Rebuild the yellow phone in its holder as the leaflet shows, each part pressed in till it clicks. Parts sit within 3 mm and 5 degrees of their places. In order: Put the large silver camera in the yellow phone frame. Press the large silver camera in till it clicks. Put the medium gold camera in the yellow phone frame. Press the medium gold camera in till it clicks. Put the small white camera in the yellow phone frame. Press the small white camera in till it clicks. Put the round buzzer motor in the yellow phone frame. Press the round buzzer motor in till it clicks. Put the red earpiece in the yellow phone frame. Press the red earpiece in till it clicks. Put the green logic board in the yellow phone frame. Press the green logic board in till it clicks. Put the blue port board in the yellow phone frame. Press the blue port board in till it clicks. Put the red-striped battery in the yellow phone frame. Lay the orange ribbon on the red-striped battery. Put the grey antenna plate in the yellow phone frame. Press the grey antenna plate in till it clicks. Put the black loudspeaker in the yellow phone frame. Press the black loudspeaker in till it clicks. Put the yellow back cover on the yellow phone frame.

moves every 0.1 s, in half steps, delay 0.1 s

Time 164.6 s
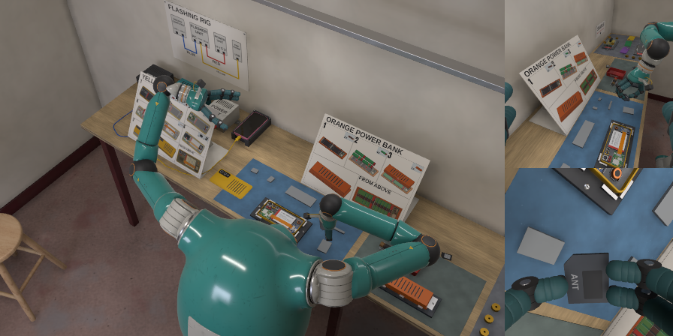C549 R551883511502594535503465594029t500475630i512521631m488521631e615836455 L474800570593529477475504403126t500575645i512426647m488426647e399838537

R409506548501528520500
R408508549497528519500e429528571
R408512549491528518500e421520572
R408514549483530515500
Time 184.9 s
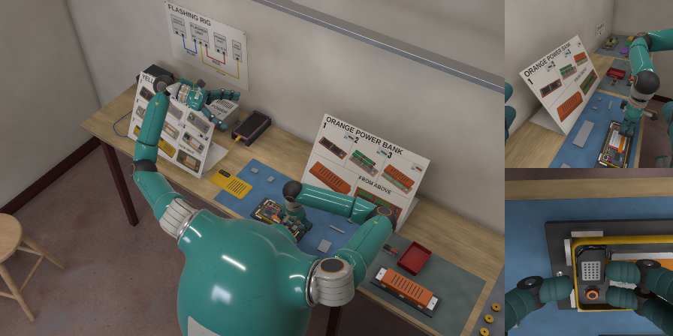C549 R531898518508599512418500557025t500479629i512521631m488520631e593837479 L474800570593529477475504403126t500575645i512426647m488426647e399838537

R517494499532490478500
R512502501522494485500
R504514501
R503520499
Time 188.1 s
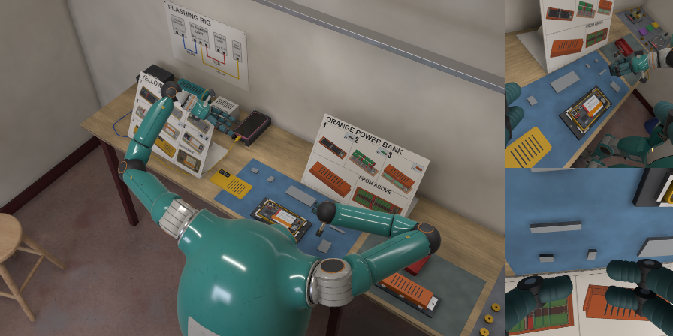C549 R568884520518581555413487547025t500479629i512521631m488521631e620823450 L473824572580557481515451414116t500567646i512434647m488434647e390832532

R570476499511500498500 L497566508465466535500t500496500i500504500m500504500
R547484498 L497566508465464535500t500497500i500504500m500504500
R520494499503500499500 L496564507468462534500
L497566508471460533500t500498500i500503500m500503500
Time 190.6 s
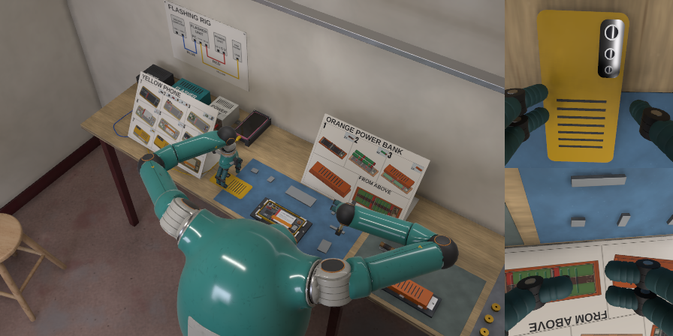C549 R578880520519578560413485546025t500479629i512520631m488521631e624819440 L469897579500600500562500579072t500545646i512456646m488456646e405837541

R500500500 L499508487500498500500
L495514485
L497516493500498500500
L500512500
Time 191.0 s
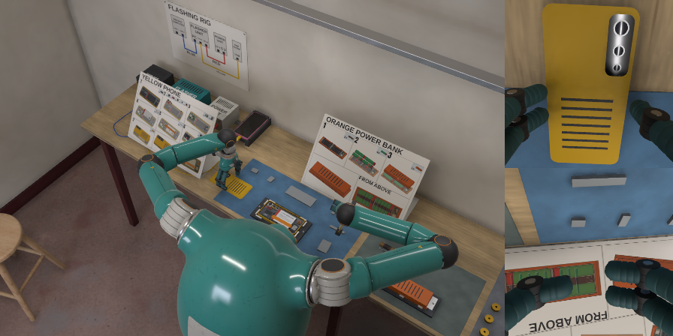C549 R578880520519578560413485547025t500479629i512520631m488521631e624819440 L469899577500600500561500579072t500545646i512456646m488456646e404838540

L501506498
L501502498
hold
hold
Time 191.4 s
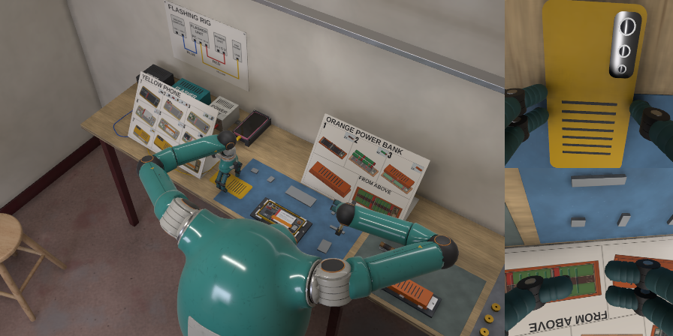C549 R578880520519578560413485547025t500479629i512520631m488521631e624819440 L469901577500600500560500580072t500545646i512456646m488456646e404839540

L500504500t500499499i500500499m500500499
L500506500t500497496i500503496m500503496
L498506499t500496500i500503500m500503500
Lt500495501i500504501m500504501
Lt500493500i500505500m500505500
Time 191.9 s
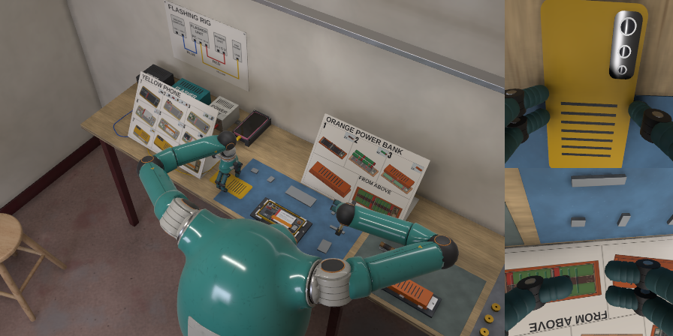C549 R578880520519578560413485547025t500479629i512520631m488521631e624819440 L469901577500600500560500580068t500543644i512458644m488458644e404839540

Lt500493498i500506498m500506498
L499506502t500493498m500506498
Lt500495499i500504499m500504499
Lt500495499i500505499m500505499
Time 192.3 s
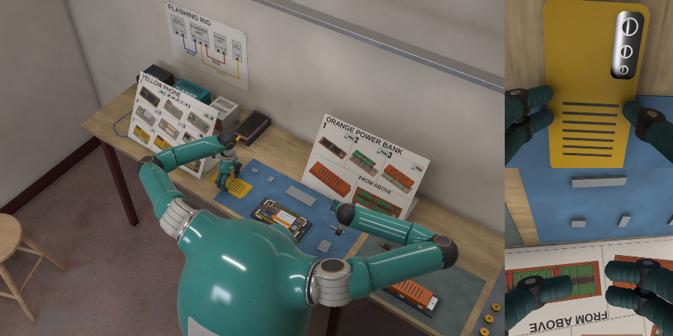C549 R578880520519578560413485547025t500479629i512520631m488521631e624819440 L469901577500600500560500580060t500538643i512461644m488461644e404839540

Lt500494499i500506499m500506499
Lt500493499i500507499m500507499
Lt500492499
L500502500i500508499m500508499
Lt500490498i500509499m500509499
Lt500489498
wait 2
L503472495
L510444488506500499500
L525430469522500493500
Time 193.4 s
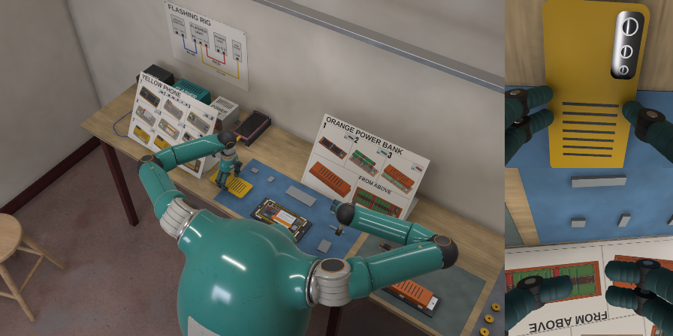C549 R578880520519578560413485546025t500479629i512520631m488521631e624819440 L470895576500600502561498580059t500538643i512462644m488462644e403837540

L541436445534500489500
L553454430532500485500
L561470423524500482500
L563484422512502486500
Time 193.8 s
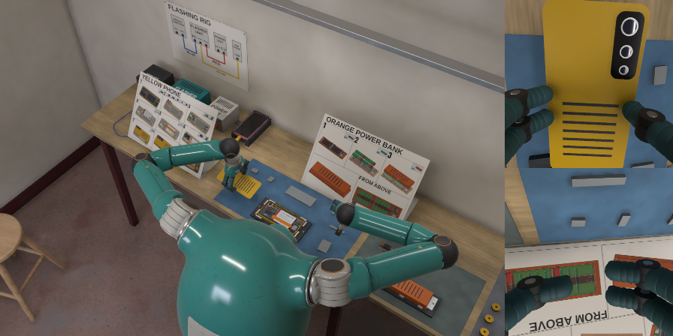C549 R578880520519578560413485546025t500479629i512520631m488521631e624819440 L481884562511596525559474577059t500538643i512462644m488462644e401835539

L563490422499502490500
L565494423491500496500
L565498423483500503500
L567504424478502507500e594518528
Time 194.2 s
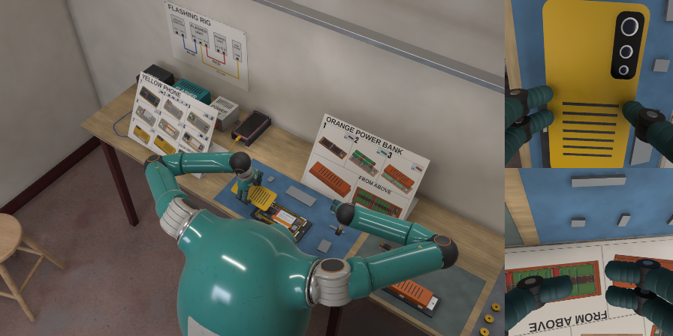C549 R578880520519578560413485547025t500479629i512520631m488521631e624819440 L493883547515597522558474577059t500538643i512462644m488462644e410840542

L567510424476502511500e597500528
L562518428478500515500e599488525
L557524435480500516500e594484517
L541538453485500512500e568492509
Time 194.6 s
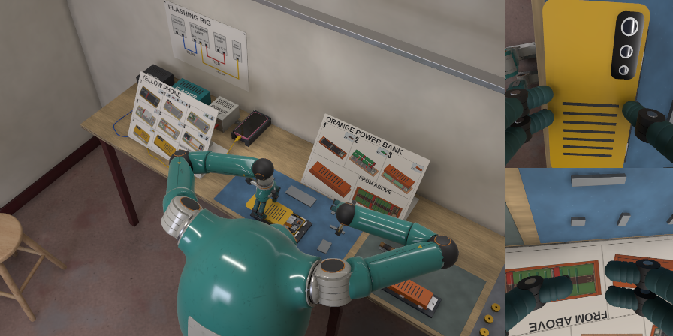C549 R578880520519578560413485547025t500479629i512520631m488521631e624819440 L509887529504600504560495580059t500538643i512462644m488462644e436841549

L523542472492500509500e539506499
L508528488
L502508497
hold
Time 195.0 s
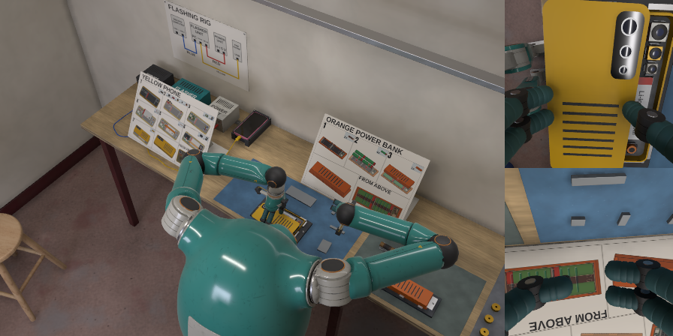C549 R578880520519578560413485547025t500479629i512520631m488521631e624819440 L512893525500600500560500580059t500538643i512462644m488462644e442842549

hold
L510500514500498500500
L521504526
L526504529500498500500
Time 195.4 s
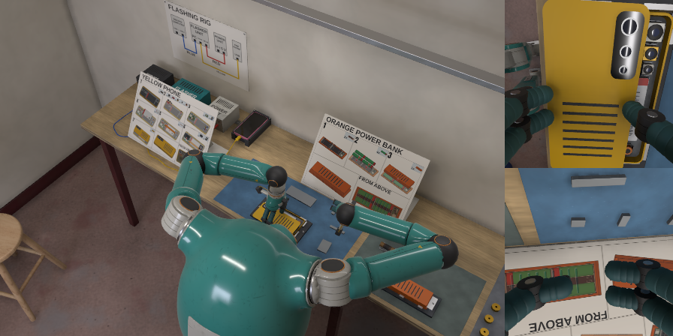C549 R578880520519578560413485547025t500479629i512520631m488521631e624819440 L513893527500600500560500580059t500538643i512462644m488462644e442842548

L524504525
L513502516
hold
L502500501
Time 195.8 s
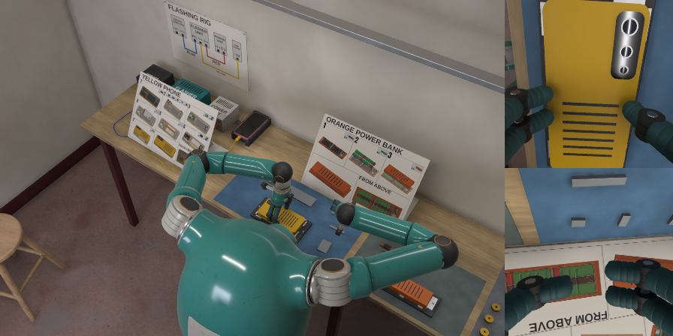C549 R578880520519578560413485547025t500479629i512520631m488521631e624819440 L517894531500600500559500581059t500538643i512462644m488462644e445841548

hold
hold
L500504500
L499508497
L499510497
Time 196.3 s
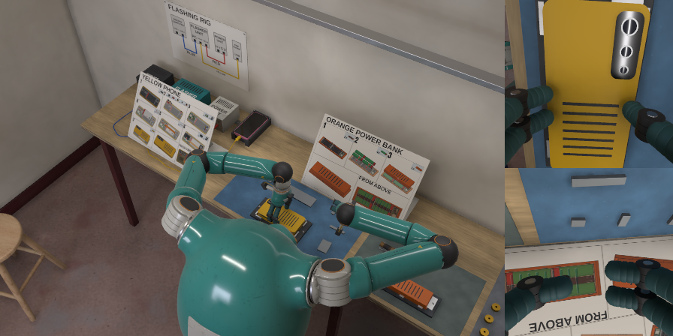C549 R578880520519578560413485546025t500479629i512520631m488521631e624819440 L518894531500600500559500581059t500538643i512462644m488462644e445842548

L500508500
L500508500
L500508500
L500500500
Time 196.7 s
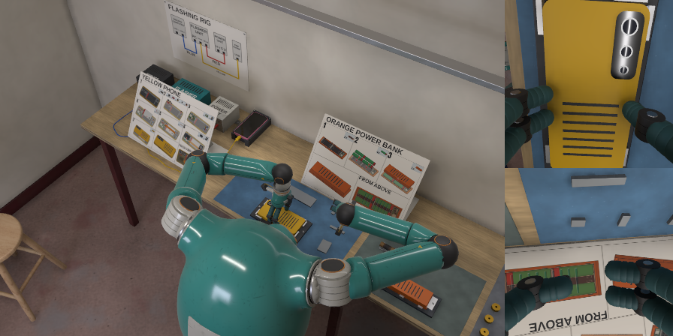C549 R578880520519578560413485547025t500479629i512520631m488521631e624819440 L518896531500600500559500581059t500538643i512462644m488462644e445842548

hold
hold
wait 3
L500504500
L500510500
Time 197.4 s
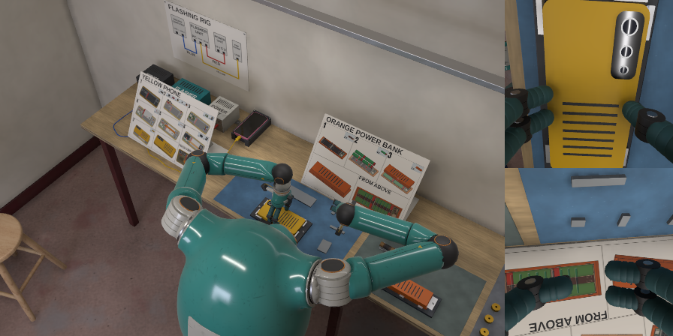C549 R578880520519578560413485546025t500479629i512520631m488521631e624819440 L518896531500600500559500581059t500538643i512462644m488462644e445842548

L500514500
L500518500
L500518500
hold
hold
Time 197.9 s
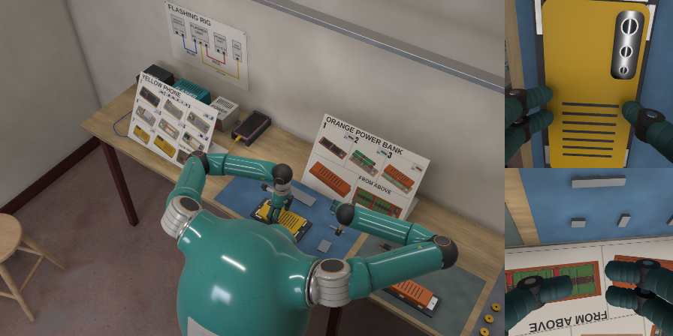C549 R578881520519578560413485547025t500479629i512520631m488521631e624819440 L518896531500600500559500581059t500537643i512461644m488461643e445843548

hold
L498520499
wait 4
L500514500
L500508500t500492498i500507499m500507499
L500504500t500497500i500502500m500502500
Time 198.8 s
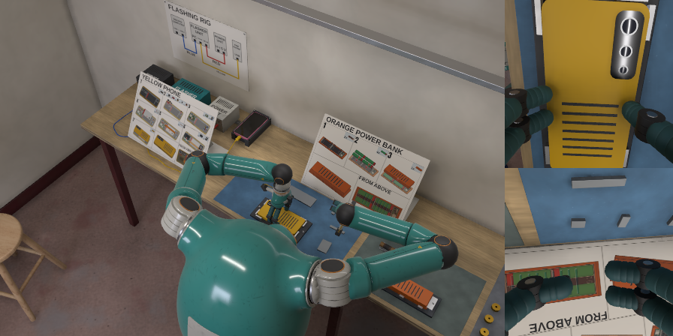C549 R578881520519578560413485547025t500479629i512520631m488521631e624819440 L518896531500600500559500581059t500538643i512461643m488461643e445843548

L500498500t500501501i500499501m500499501
L500494500t500502503i500498503m500498503
L500490500m500498503
L500484500t500503502i500498502m500498502
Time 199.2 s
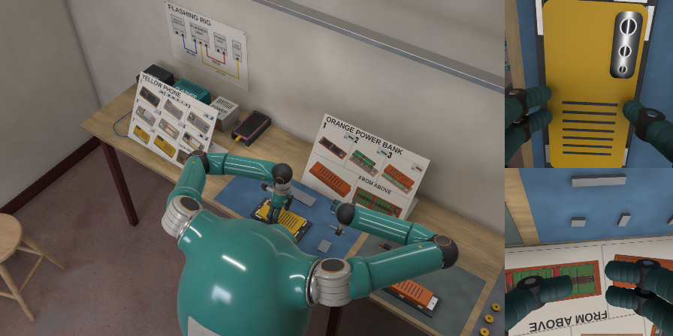C549 R578880520519578560413485547025t500479629i512520631m488521631e624819440 L518895531500600500559500581063t500539645i512459645m488459645e445842548

L501478498501500498500t500504501i500498501m500498501
L499468497506500494500t500504500i500498500m500498500
L497460501512500489500t500504500i500498500m500498500
L496456509517500485500
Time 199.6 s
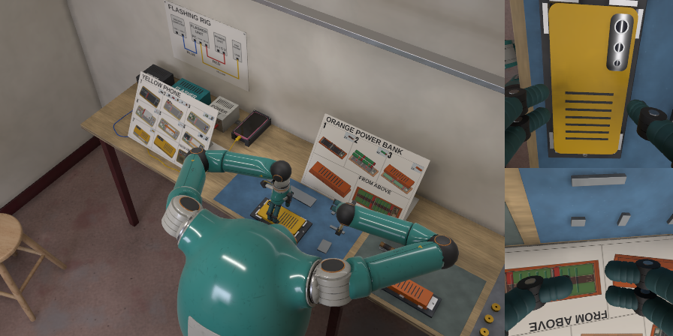C549 R578880520519578560413485546025t500479629i512520631m488521631e624819440 L518889531503600503559495581069t500543646i512457647m488457647e445840549

L498456518519500482500
L497460527522500478500i500499500m500499500
L493466532523500477500
L494468534524500475500
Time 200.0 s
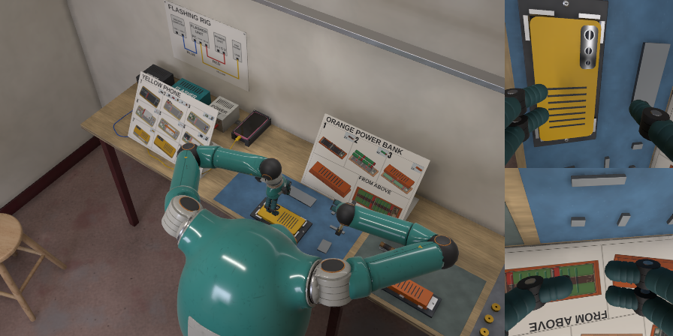C549 R578880520519578560413485546025t500479629i512520631m488521631e624819440 L517880536518596519557474578072t500545646i512456647m488456647e439835550

L495468537525500476500
L495470537524500478500
L496472536522500478500
L496476528519500482500
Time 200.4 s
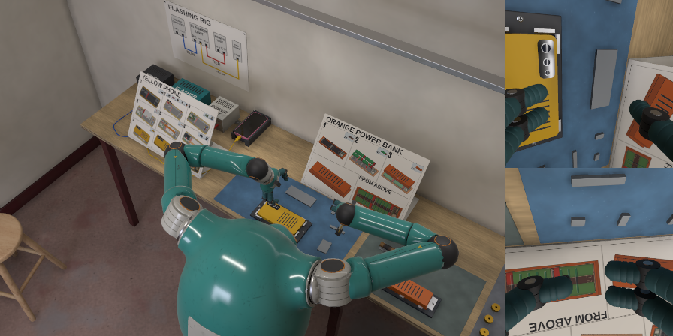C549 R578880520519578560413485546025t500479629i512520631m488521631e624819440 L516872546536585538548448570072t500545646i512456647m488456647e426833549

L496482521514500486500
L498492513507500493500
L499498504
hold
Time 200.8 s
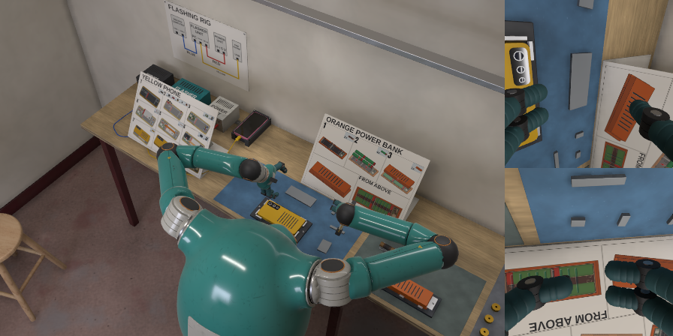C549 R578880520519578560413485546025t500479629i512520631m488521631e624819440 L516869549542580544545440566072t500545646i512456647m488456647e422832548

hold
hold
hold
hold
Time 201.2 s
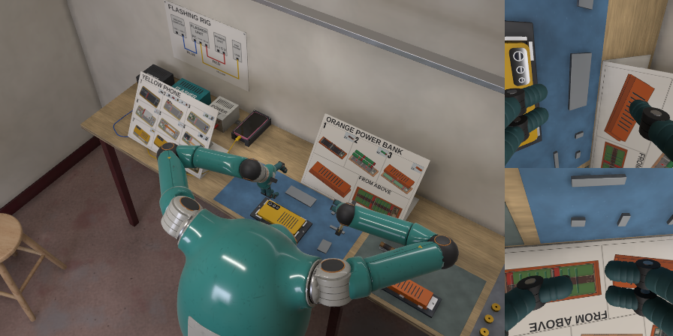C549 R578880520519578560413485547025t500479629i512520631m488521631e624819440 L516869549542580544545440566072t500545646i512456647m488456647e422832548

hold
hold
hold
hold
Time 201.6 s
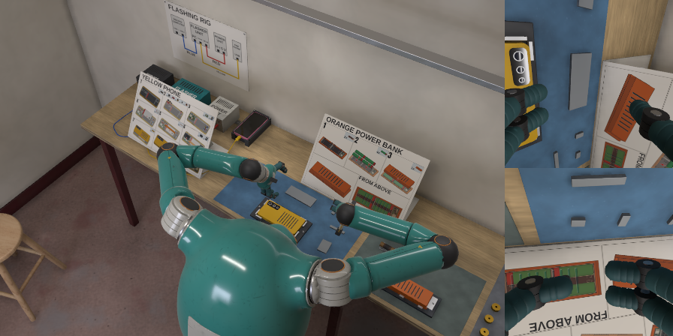C549 R578880520519578560413485547025t500479629i512520631m488521631e624819440 L516869549542580544545440566072t500545646i512456647m488456647e422832548

done
